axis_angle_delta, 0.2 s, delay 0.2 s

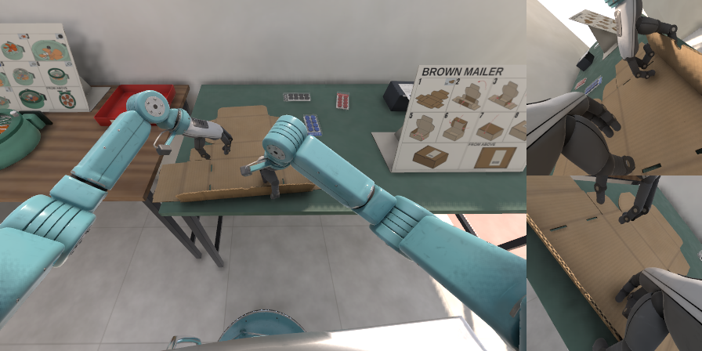R 483 -52 26, -32 -6 -95, 93 18 -32, 40, tips 15 9 116, 15 85 116, 6 44 74. L 608 97 59, 9 -4 -100, -30 95 -7, 41, tips 15 -19 124, 21 -75 126, 4 -75 125. Base. Camera 167 -7 511, 60 -6 -80, -9 -100 0

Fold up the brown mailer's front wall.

right position: -0.1 0.0 0.0; gripper: 4.0; thumb: 0.0 0.1 0.0; index: 0.0 -0.1 0.0; middle: 0.0 0.0 0.0
left position: -0.6 -1.2 0.2; rotation: 0.28 0.54 -0.80 1.1; gripper: 4.1; thumb: 0.0 0.0 0.1; index: 0.0 0.0 0.0; middle: 0.0 -0.1 0.1
